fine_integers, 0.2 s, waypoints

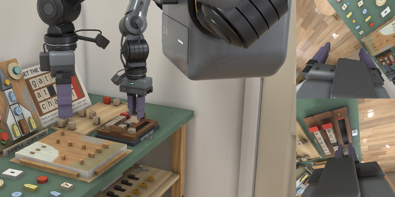R 92 -467 83, 0 0 -100, -76 65 0, 19. L 317 -46 268, 0 0 -100, 0 -100 0, 94. Base. Camera 319 927 587, -18 -94 -31, -98 19 0
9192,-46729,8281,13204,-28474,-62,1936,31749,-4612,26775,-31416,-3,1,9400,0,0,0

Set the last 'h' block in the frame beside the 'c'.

9127,-46605,6981,13476,-28355,-74,37,31748,-4607,26785,-31415,-3,0,9400,-4,16,1
